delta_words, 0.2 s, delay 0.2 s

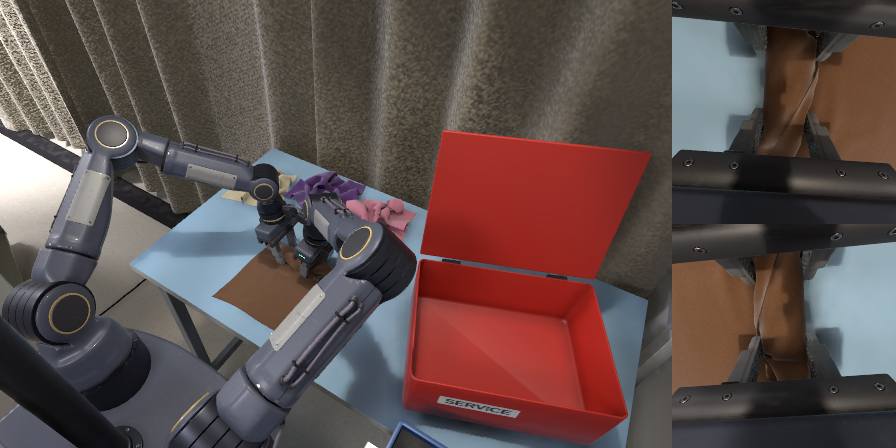R -63 849 680, -16 98 10, 53 0 85, 46. L -128 850 722, 16 98 -10, -54 0 -84, 45. Base. Camera 868, 0 72 70, 100 0 0

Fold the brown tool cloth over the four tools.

R down 1 tipaway 0 close 2 L right 0 tipaway 0 open 15 B500500500
